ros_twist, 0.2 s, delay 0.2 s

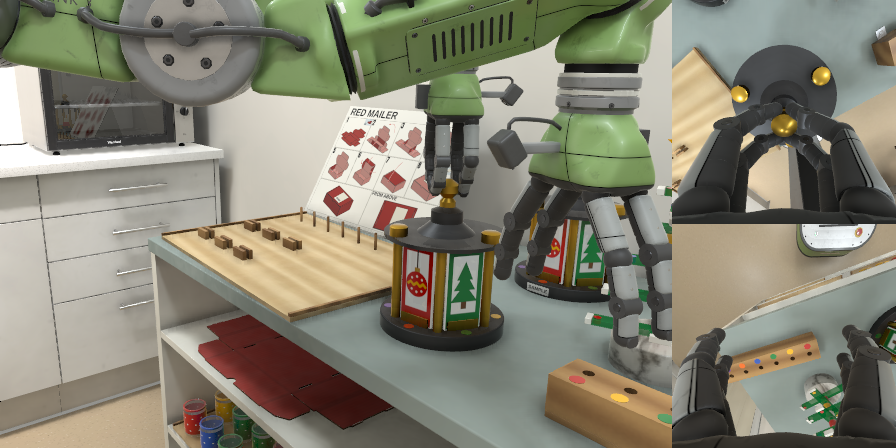R 484 -332 175, 0 0 -100, 0 100 0, 126, tips 18 -74 147, 18 74 147, -18 74 147, -18 -74 147. L 549 -12 203, 0 0 -100, -31 -95 0, 3, tips 19 9 145, 18 -10 145, -18 -7 144, -18 7 144. Base. Camera 135 -702 353, 33 91 -25, 94 -34 1

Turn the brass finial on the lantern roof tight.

right_twist: {linear: {x: 0.000, y: 0.000, z: 0.000}, angular: {x: 0.00, y: 0.00, z: 0.00}}
right_gripper: {position: 0.126}
right_thumb: {thumb_x: 0.000, thumb_y: 0.000, thumb_z: 0.000}
right_index: {index_x: 0.000, index_y: 0.000, index_z: 0.000}
right_middle: {middle_x: 0.000, middle_y: 0.000, middle_z: 0.000}
right_ring: {ring_x: 0.000, ring_y: 0.000, ring_z: 0.000}
left_twist: {linear: {x: 0.000, y: 0.002, z: -0.001}, angular: {x: 0.00, y: 0.00, z: -2.05}}
left_gripper: {position: 0.000}
left_thumb: {thumb_x: 0.000, thumb_y: 0.000, thumb_z: 0.000}
left_index: {index_x: 0.000, index_y: 0.000, index_z: 0.000}
left_middle: {middle_x: 0.000, middle_y: 0.000, middle_z: 0.000}
left_ring: {ring_x: 0.000, ring_y: 0.000, ring_z: 0.000}
cmd_vel: {linear: {x: 0.000, y: 0.000}, angular: {z: 0.00}}
